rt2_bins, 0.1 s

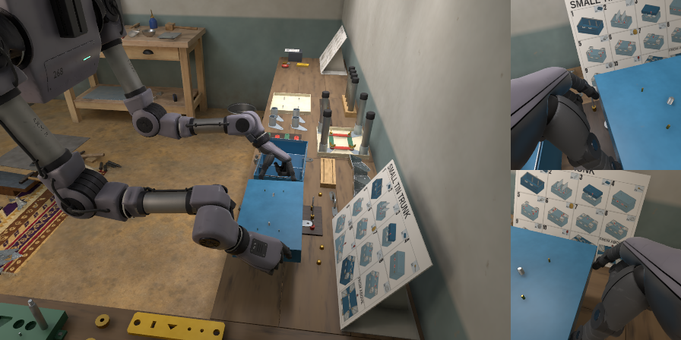R 587 -166 953, 5 45 -89, 100 -9 1, 66, tips 15 -11 122, 25 97 126, 5 44 74, -11 40 66, -27 38 60. L 585 161 953, 4 -45 -89, -100 -9 0, 66, tips 15 11 122, 25 -97 126, 5 -44 75, -11 -40 66, -27 -37 60. Base. Camera 637 -788 1623, -11 83 -55, 99 14 0

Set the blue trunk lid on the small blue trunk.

0 128 128 128 128 128 128 119 128 128 128 128 128 128 128 128 128 128 128 128 128 128 128 128 128 128 128 128 128 119 128 128 128 128 128 128 128 128 128 128 128 128 128 128 128 128 150 128
